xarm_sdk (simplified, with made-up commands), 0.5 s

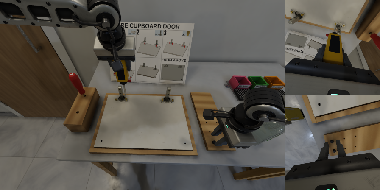R 274 -267 893, 0 0 -100, 100 -1 0, 25. L 477 77 1051, 34 -1 -94, 2 100 0, 42. Base. Head 0 50. Camera 117 0 1321, 64 0 -77, 0 -100 0
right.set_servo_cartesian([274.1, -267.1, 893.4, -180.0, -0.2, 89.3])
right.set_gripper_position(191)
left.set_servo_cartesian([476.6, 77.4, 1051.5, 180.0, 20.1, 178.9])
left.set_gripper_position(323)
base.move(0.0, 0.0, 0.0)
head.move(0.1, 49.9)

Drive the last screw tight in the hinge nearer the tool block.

right.set_servo_cartesian([274.0, -267.2, 893.3, -180.1, -0.2, 89.2])
left.set_servo_cartesian([476.9, 78.3, 1037.8, 180.0, 20.0, 178.9])
left.set_gripper_position(247)
